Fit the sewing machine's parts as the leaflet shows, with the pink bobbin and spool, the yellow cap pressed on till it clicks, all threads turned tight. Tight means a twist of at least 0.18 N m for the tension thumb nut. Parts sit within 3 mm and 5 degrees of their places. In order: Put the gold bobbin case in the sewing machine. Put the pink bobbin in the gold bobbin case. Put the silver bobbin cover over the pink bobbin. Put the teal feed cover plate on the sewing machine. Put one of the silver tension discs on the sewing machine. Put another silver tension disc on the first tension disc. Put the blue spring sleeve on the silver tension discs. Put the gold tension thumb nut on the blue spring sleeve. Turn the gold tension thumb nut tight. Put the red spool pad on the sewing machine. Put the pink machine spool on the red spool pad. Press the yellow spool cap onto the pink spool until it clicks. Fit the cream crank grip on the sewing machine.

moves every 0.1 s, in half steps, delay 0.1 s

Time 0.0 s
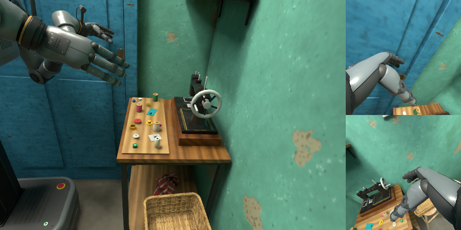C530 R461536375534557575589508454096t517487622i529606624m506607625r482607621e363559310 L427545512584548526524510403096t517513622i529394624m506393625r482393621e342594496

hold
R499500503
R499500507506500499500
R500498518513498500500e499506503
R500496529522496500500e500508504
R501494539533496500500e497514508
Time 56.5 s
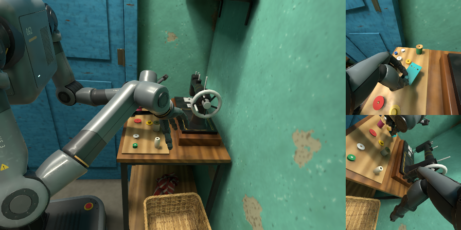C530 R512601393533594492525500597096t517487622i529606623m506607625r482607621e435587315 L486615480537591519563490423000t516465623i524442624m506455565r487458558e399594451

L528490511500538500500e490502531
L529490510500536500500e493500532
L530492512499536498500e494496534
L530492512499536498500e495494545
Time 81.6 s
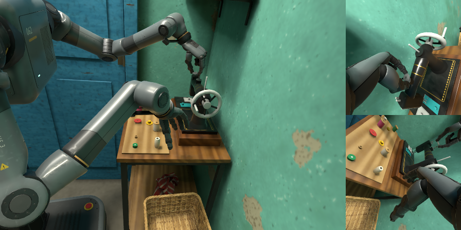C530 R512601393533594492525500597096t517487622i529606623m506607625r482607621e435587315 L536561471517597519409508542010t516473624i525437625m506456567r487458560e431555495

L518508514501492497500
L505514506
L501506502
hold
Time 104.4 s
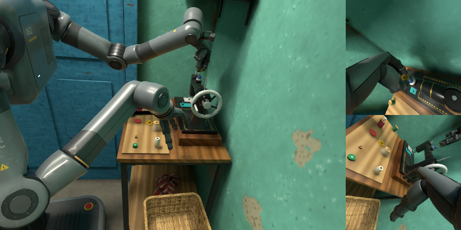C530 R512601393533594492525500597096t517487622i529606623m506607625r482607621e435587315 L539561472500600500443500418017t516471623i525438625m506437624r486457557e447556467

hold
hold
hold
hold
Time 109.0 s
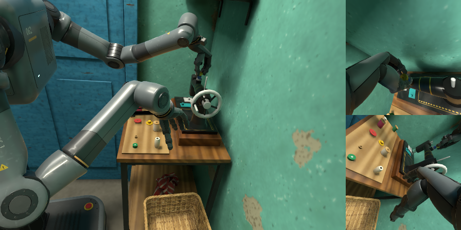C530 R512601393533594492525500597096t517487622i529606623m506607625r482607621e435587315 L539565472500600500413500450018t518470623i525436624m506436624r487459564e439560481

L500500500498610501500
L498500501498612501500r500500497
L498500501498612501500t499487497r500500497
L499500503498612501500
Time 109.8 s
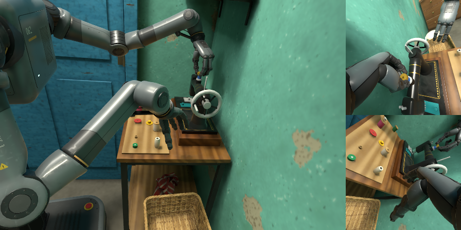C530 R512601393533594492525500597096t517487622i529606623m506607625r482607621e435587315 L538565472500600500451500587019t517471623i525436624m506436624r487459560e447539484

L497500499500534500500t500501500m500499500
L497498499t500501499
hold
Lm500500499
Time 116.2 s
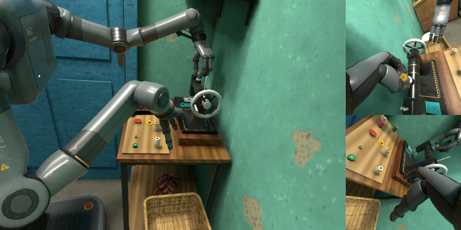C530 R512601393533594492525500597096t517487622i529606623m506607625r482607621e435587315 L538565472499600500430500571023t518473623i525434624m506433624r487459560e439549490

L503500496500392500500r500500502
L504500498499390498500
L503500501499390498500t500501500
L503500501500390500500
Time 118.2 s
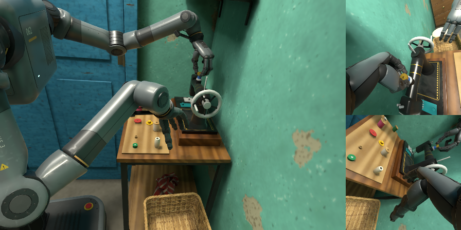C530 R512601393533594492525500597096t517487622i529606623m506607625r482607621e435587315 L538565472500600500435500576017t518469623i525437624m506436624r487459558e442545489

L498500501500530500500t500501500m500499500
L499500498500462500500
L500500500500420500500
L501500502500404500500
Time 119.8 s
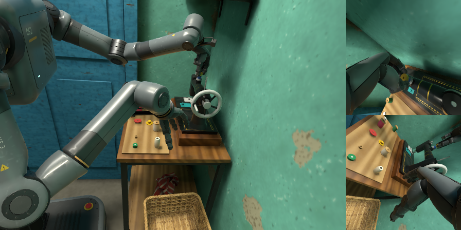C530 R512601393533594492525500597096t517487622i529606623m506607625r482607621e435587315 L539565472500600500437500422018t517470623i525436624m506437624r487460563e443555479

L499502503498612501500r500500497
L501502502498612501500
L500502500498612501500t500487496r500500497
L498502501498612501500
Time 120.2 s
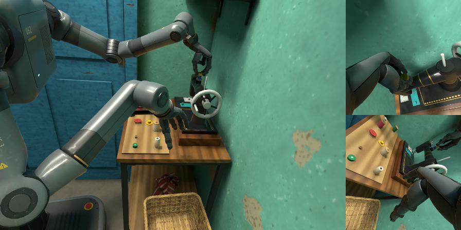C530 R512601393533594492525500597096t517487622i529606623m506607625r482607621e435587315 L539565472500600500400500492017t518470623i525436624m506438624r487460560e435555490

L498502501498612501500
L498502501497612499500t499487496r500499498
L497502499497608499500t499492498i500504499m500504499r500499499
L497502499498598501500t500498500i500501500m500501500r500500501
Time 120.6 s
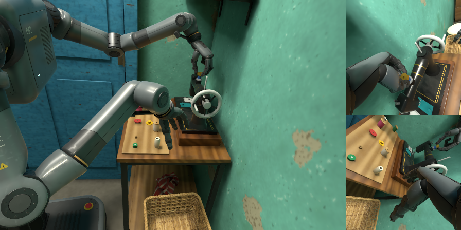C530 R512601393533594492525500597096t517487622i529606623m506607625r482607621e435587315 L538565472500600500420500560017t517470623i525436624m506437624r487459558e438548492

L498500501500590500500t501501500i500499500m500499500r500501501
L496500500500564500500t501501500i500498500
L496500500500528500500t501501500i500498500m500498500
hold
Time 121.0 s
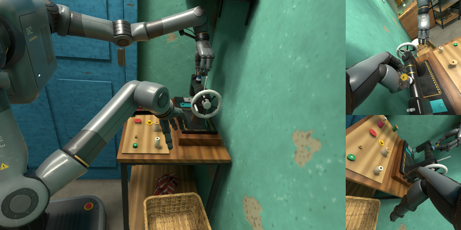C530 R512601393533594492525500597096t517487622i529606623m506607625r482607621e435587315 L538565472500600499472501596021t517472623i525435624m506435624r487460559e450533483

Li500499500
Lm500501499
L502500499
hold
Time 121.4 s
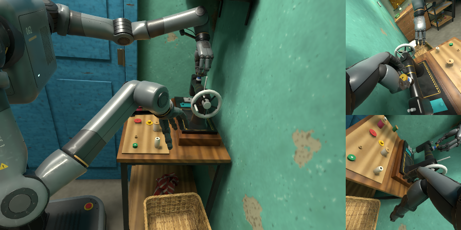C530 R512601393533594492525500597096t517487622i529606623m506607625r482607621e435587315 L538565472500600499473501596023t518472623i525434624m506433624r487460559e450533483

hold
hold
Lm500502500
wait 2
L502500499500462500500
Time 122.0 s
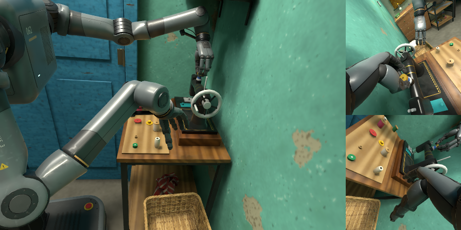C530 R512601393533594492525500597096t517487622i529606623m506607625r482607621e435587315 L538565472500600500473500596022t518472623i525433624m506434624r487460559e450533482

L506500499500426500500
L503500501500406500500t500498499m500500499
L502498499500396500500t500498499m500499500
L500500496500390500500
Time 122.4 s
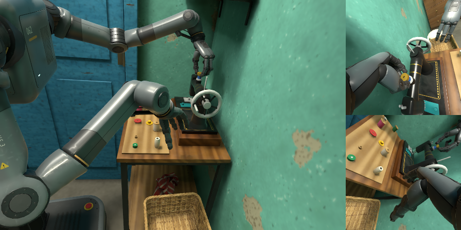C530 R512601394533594492525500597096t517487622i529606623m506607625r482607621e435587315 L539565472499600500420499560022t518472623i525433624m506435624r487460559e439547492

L502500495499390498500
L502500499499390498500
L502500499500390500500
L502500499503390501500t501497500
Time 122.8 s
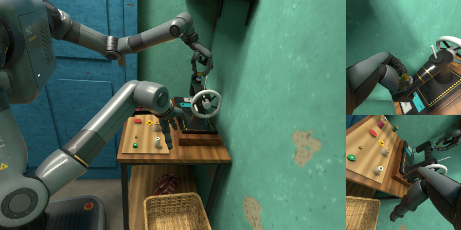C530 R512601393533594492525500597096t517487622i529606623m506607625r482607621e435587315 L539565472500600499401500483023t517473623i525433624m506435624r487460559e436554491

L502500499503390501500t500500501r500500502
L503500501503390501500t500502501i500502501r500500508
L501500502501392502500t500497500i500502500m500501500r500500507
L500500500503446501500t501490498i500504499m500504499r500499503
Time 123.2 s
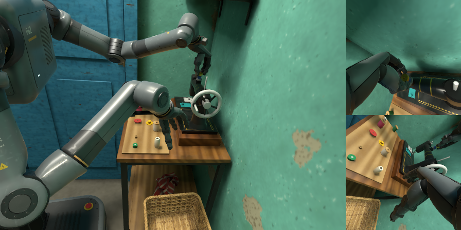C530 R512601393533594492525500597096t517487622i529606623m506607625r482607621e435587315 L539565472501600499443499418024t517474624i525435625m506435624r487460565e445553478

L499502498503532501500t501484496i500506498m500506498r500500497
L498502501501590502500m500506498r500500497
L497500504498608501500t501487497i500505499m500508498r500500497
L500500504498610501500r500500497e459502559
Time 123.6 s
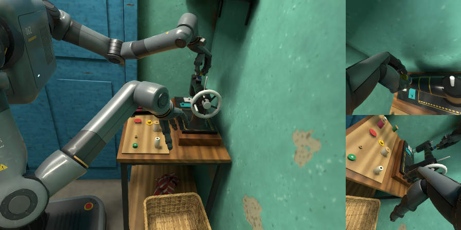C530 R511601393533594492525500597096t517487622i529606623m506607625r482607621e435587315 L539565471500600499412500452017t518470623i525438624m506436624r487460562e439555485

L501502502500612500500t499487496
L501502502500612500500r500500497
L500502504498610501500r500499497
L502500504498610501500
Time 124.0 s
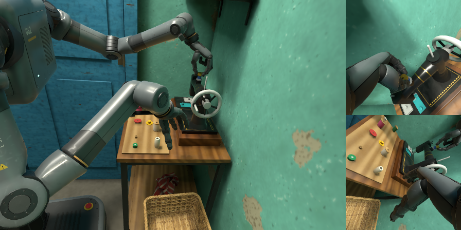C530 R511601393533594492525500597096t517487622i529606623m506607625r482607621e435587315 L539565471500600500405500530016t518470623i525438624m506437624r487459558e435552493

L502500504498612501500t499488496
L502500504498604501500t499494499i500502500m500503499
L504500503498590501500t500499500i500499500m500499500r500501501
L504500503498578501500t500501500
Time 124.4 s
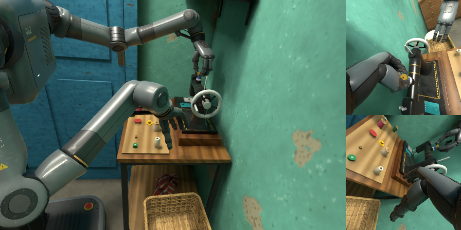C530 R512601393533594492525500597096t517487622i529606623m506607625r482607621e435587315 L538565472500600500450500587018t519471623i525438624m506437624r487459557e445539488

L503500501498528501500t499501500i500498500m500498500
L502500499500466500500t499502500i500499500m500498500
L500500500499430498500m500498500
L497498499499410498500t499500499
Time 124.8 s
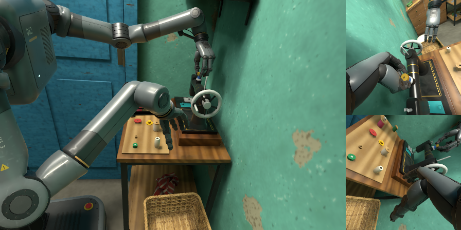C530 R512601393533594492525500597096t517487622i529606623m506607625r482607621e435587315 L539565472500600500441500581023t519474624i525435624m506434624r487460558e443542490

L499498498500398500500
L501500497500392500500t500499500
L503502496500390500500i500501499
L502500499499390498500t500499500
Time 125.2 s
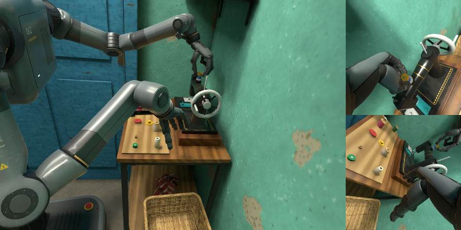C530 R512601393533594492525500597096t517487622i529606623m506607625r482607621e435587315 L539565472500600500401500516023t518473623i525435624m506434624r487460558e435551494

L502498499499390498500
L502498499500390500500
L502498499501390502500t499500500i500500501m500502500r500500509
L500500500501390502500t499500500i500502501m500504500
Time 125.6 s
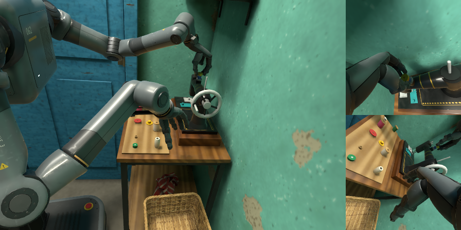C530 R512601393533594492525500597096t517487622i529606623m506607625r482607621e435587315 L539565472501600499420500440023t518474623i525435624m506434624r487460560e440553485

L500500500503404501500r500500507
L500500500503480501500t500494499i500500499m500501499r500500501
L500500500501560502500t501488498i500502499m500502499r500500497
L496500502499600503500t501484496i500504498m500505497
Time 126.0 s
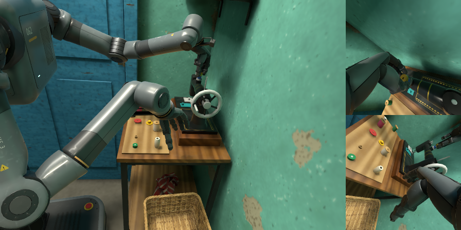C530 R512601393533594492525500597096t517487622i529606623m506607625r482607621e435587315 L540565472501600499432500427020t517473623i525437624m506436624r487460566e443553481

L496500502501610502500r500500497e453506564
L501500502500612500500t500486496i500506498m500507497r500500497
L501500502498610501500m500507498r500500497
L501500502498612501500r500500497
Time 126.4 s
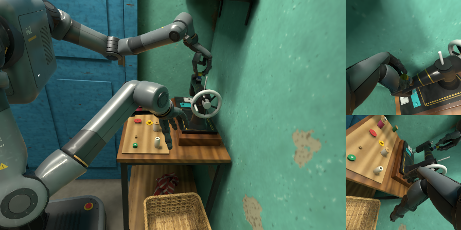C530 R512601393533594492525500597096t517487622i529606623m506607625r482607621e435587315 L539565471500600500400500498017t518470623i525437623m506437624r487460562e435553493

L501500502498612501500i500505499r500500497
L501500502498612501500
L501500502498608501500t499490497i500504499m500505498
L503498501497598499500t500497499i500502499m500502499r500500501
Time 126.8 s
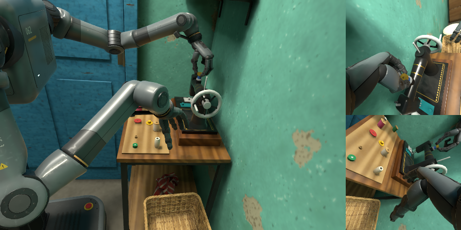C530 R512601393533594492525500597096t517487622i529606623m506607625r482607621e435587315 L539565472500600501430499571017t518470623i525437624m506437624r487460559e440544492

L503498501498586501500t500501500i500500499m500499500
L500498500498572501500t500501500i500499500
L499498498498542501500t500501500i500499500m500498500
hold
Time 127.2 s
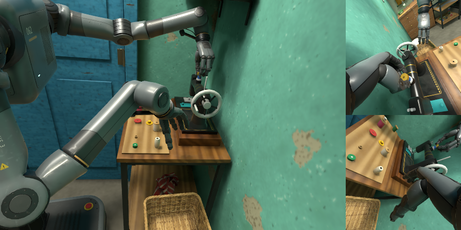C530 R512601393533594492525500597096t517487622i529606623m506607625r482607621e435587315 L539566472500600500472500596021t519473623i525435624m506436624r487460560e450532483

L497496499500502500500t499500500
Li500501500
hold
L502502499500490500500
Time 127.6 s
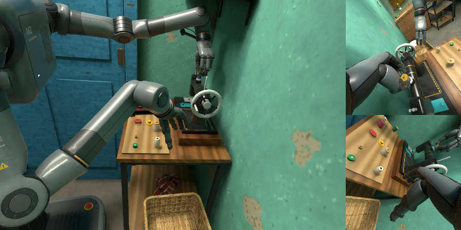C530 R512601393533594492525500597096t517487622i529606623m506607625r482607621e435587315 L539565472500600500473500596022t518473623i525436624m506435624r487460560e450531482

L502502499500462500500
L500500500500434500500
L498500501500418500500
L500500500500404500500t500498500
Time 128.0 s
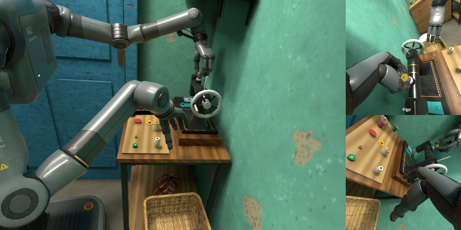C530 R512601393533594492525500597096t517487622i529606623m506607625r482607621e435587315 L539565472500600500436500577022t518473623i525435624m506435624r487460560e441542491

L501500497500394500500
L501500497499390498500t500499500
L501500497499390498500i500502499
L502500499500390500500t501499499
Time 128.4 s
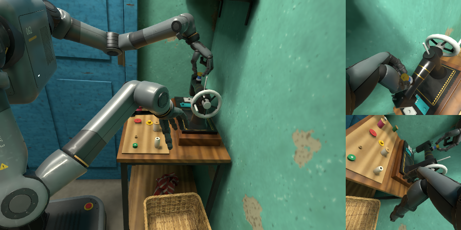C530 R512601393533594492525500597096t517487622i529606623m506607625r482607621e435587315 L539565472500600500400500508022t518473623i525435624m506435624r487460560e434551495

L503500501500390500500
L503498501502390499500
L501500502502390499500t499501501i500495502m500503501r500500507
L499498503501390502500t499496500i500497501m500501500r500500506
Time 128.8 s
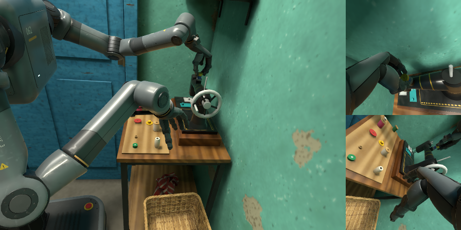C530 R512601393533594492525500597096t517487622i529606623m506607625r482607621e435587315 L539565472501600499425500434022t518474623i525436623m506435624r487460561e441552485

L499498503501430502500t500489498i500501500m500503499r500499502
L502500499503514501500t501484495i500506498m500504497r500500497
L501502502501580502500t501488497i500504499m500504498r500500497
L498502505498608501500t501489497i500503499m500505498r500500497e451510570
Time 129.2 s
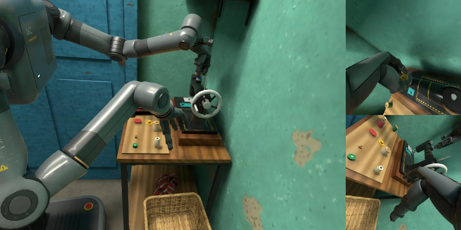C530 R512601393533594492525500597096t517487622i529606623m506607625r482607621e435587315 L539565471500600500427500432018t517470623i525437623m506436623r487460563e442552484

L500500504498612501500t501488497r500500497
L501500502500612500500t500488497
L501500502500612500500r500500497
L501500502498612501500
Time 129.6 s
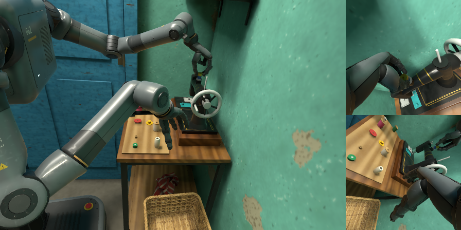C530 R512601393533594492525500597096t517487622i529606623m506607625r482607621e435587315 L539565471500600500400500506018t518470623i525437623m506437623r487460559e434551494

L502500504498612501500r500499498
L504500503497612499500
L503500501497606499500t499494498i500502500m500503499
L503498501497594499500t500499500i500501500m500501500r500501501
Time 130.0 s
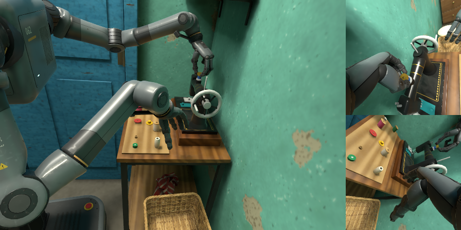C530 R511601393533594492525500597096t517487622i529606623m506607625r482607621e435587315 L538565472500600500435499576018t518470623i525436623m506436623r487459558e441542492

L503498501497584499500t500501500i500499500m500499500
L502498499497540499500
L501500497500478500500
L500500500500436500500
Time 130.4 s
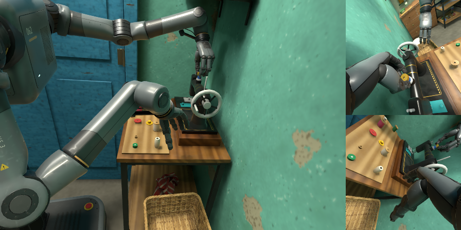C530 R512601393533594492525500597096t517487622i529606623m506607625r482607621e435587315 L539566472500600500456500590022t518474623i525435623m506436623r487460559e446536488

L500500500500414500500i500502500
L501498497500398500500
L500500496499392498500
L501500497499390498500i500503499
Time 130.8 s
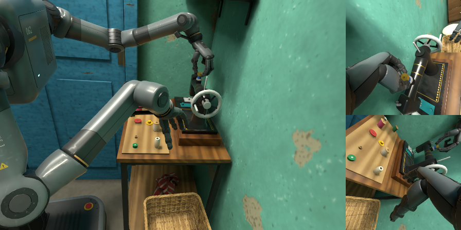C530 R512601393533594492525500597096t517487622i529606623m506607625r482607621e435587315 L539565472500600500408500540021t518473623i525436624m506435623r487460559e435548496

L502500499500390500500
L502498499500390500500
L503500501500390500500t500497499
L502498504502390499500t499500500i500496501m500499501r500500507
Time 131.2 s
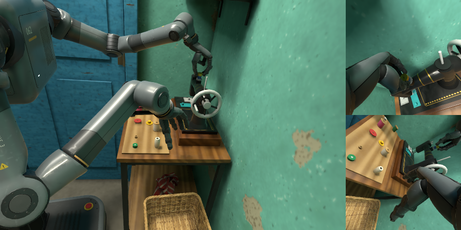C530 R512601393533594492525500597096t517487622i529606623m506607625r482607621e435587315 L539566472500600499408499461021t518473623i525437623m506435623r487460559e437551491

L500498504502390499500t499499500r500500508
L499498503502394499500t500493499i500500501m500502500r500499505
L502500499503462501500t502486497i500505499m500505498r500499499
L504500498501548502500t502483496i500506499m500506498r500500497e478502537
